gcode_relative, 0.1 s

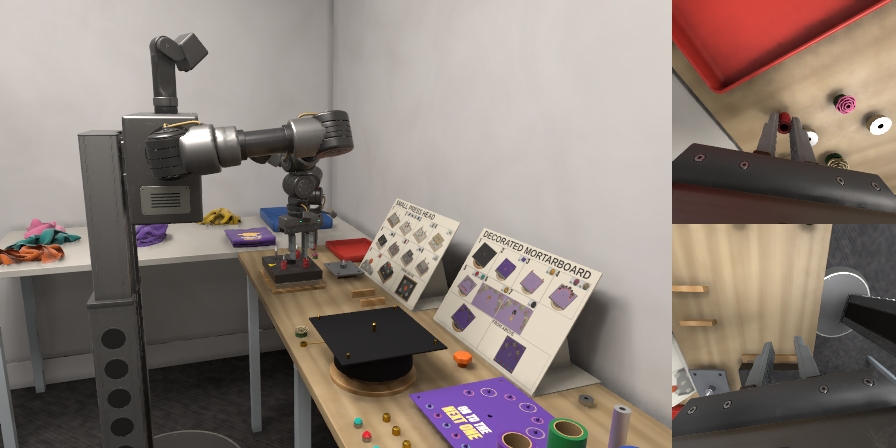R 405 -50 166, 0 0 -100, -95 -31 0, 29. L 571 502 32, 0 0 -100, -58 -81 0, 17. Base. Camera 131 -1496 611, 25 94 -23, 97 -26 1

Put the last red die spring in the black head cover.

T2 G91 G1 X-9.1 Y-12.3 Z13.9 A0.0 B0.0 C0.0 S9.4
